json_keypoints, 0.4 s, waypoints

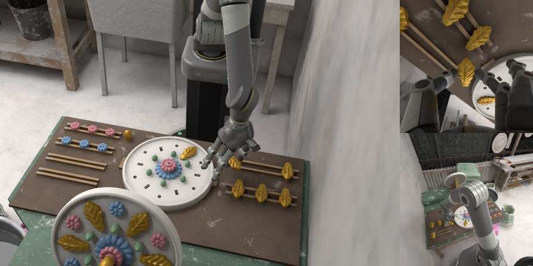R 491 144 863, 0 0 -100, 66 -75 -1, 37, tips 0 -32 176, 30 96 176, 0 28 178, -30 98 175. Camera 1484 138 1959, -70 -8 -70, -16 99 4
{"arm": {"points": [491.5, 143.9, 982.5, 472.1, 165.6, 862.7, 509.8, 123.1, 862.4], "thumb": [0.0, -31.7, 175.8], "index": [30.3, 95.6, 175.7], "middle": [0.0, 28.4, 177.8], "ring": [-30.3, 97.8, 175.4]}}

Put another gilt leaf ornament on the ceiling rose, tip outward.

{"arm": {"points": [523.1, 55.9, 981.9, 501.9, 60.8, 862.0, 543.5, 50.9, 861.9], "thumb": [0.0, -21.1, 172.9], "index": [30.3, 94.0, 176.3], "middle": [0.0, 13.5, 173.3], "ring": [-30.3, 95.7, 176.3]}}
